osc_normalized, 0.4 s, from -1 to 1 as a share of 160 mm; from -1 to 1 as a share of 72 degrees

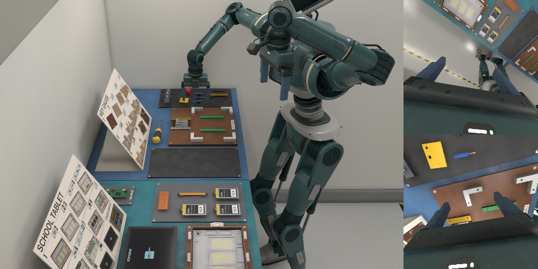R 310 -437 77, 0 0 -100, -94 35 0, 102. L 360 379 521, 0 0 -100, 0 -100 0, 110. Base. Camera 960 1428 1109, -29 -80 -53, -94 34 0

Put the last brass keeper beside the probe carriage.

[-0.464, -0.313, 0.003, 0.002, 0.004, 0.000, -0.85, 0.000, 0.000, 0.000, 0.000, 0.000, 0.000, -1.00, 0.000, 0.000, 0.000]
